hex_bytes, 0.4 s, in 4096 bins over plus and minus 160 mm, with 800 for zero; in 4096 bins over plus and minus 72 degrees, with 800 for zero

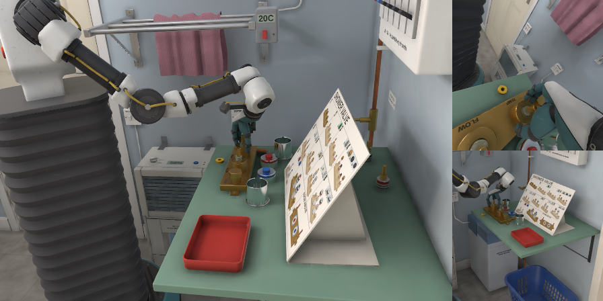R 20 527 1154, 0 100 -1, -37 1 93, 54, tips 16 12 124, 24 81 125, 6 81 125, -10 43 57, -22 42 53. Base. Camera 592, -3 43 90, 100 7 0

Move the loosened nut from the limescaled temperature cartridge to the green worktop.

8017FF7F97FF806D1F70E7F480A8008008008008008008008017EB8428047E882C800800800
